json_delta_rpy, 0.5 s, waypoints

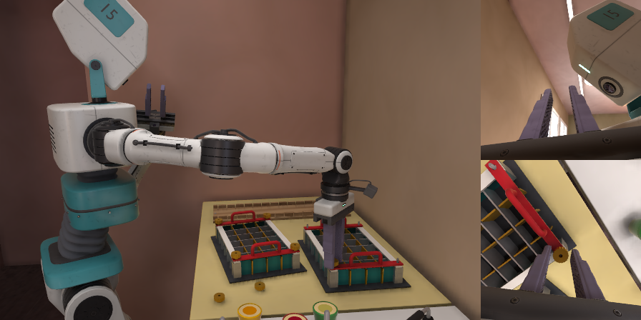R 498 -528 898, 0 0 -100, -95 -32 0, 35. L 233 -27 1330, -14 -65 74, -92 36 14, 30. Base. Camera -130 -1144 1347, 50 84 -21, 86 -51 -3

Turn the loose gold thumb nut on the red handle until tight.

{"right": {"position": {"x": 0.2, "y": 0.2, "z": -1.0}, "rotation": {"roll": 0.2, "pitch": -0.1, "yaw": 60.3}}, "left": {"position": {"x": 0.0, "y": 0.0, "z": -0.1}}, "base": {"forward": 0.2, "left": 0.2, "turn_left": 0.0}}
